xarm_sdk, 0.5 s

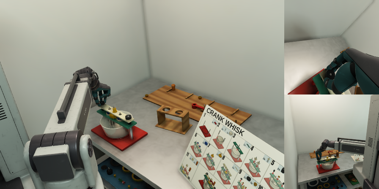R 382 517 1011, -1 0 -100, 81 59 -1, 21, tips 15 28 122, 24 62 123, 6 66 123, -8 30 72, -17 30 63. Base. Camera -40 -710 1701, 42 78 -47, 84 -52 -11
arm.set_servo_cartesian([381.8, 517.2, 1010.6, -179.5, -0.7, 126.2])
arm.set_gripper_position(189)
arm.move_thumb(15.5, 28.1, 121.8)
arm.move_index(24.1, 61.9, 122.7)
arm.move_middle(6.2, 65.8, 123.3)
arm.move_ring(-8.3, 29.6, 72.3)
arm.move_little(-16.7, 30.4, 63.1)
base.move(0.0, 0.0, 0.0)

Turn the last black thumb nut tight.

arm.set_servo_cartesian([383.9, 516.2, 1011.4, -180.1, -0.3, 65.7])
arm.set_gripper_position(55)
arm.move_thumb(16.1, 41.3, 117.7)
arm.move_index(22.7, 54.7, 121.6)
arm.move_middle(5.7, 56.0, 120.0)
arm.move_ring(-8.1, 27.8, 65.2)
arm.move_little(-16.3, 31.1, 57.6)
base.move(0.2, -0.3, 0.0)
